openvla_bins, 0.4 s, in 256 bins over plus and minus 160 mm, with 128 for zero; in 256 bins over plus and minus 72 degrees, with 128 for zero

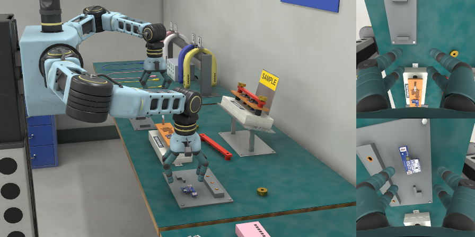R 19 157 1372, 0 92 39, -100 4 -8, 66, tips 18 -41 131, 19 41 131, -19 41 131, -19 -41 131. L -87 -106 1872, 0 95 32, 97 -7 22, 42, tips 19 29 131, 19 -29 131, -19 -29 131, -19 29 131. Base. Camera 1436, 0 -95 -31

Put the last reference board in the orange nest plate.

128 128 129 128 124 127 153 128 128 128 128 128 128 128 128 128 128 128 128 128 128 128 128 128 128 97 128 128 128 128 128 128 128 128 128 128 128 128 128 128 128
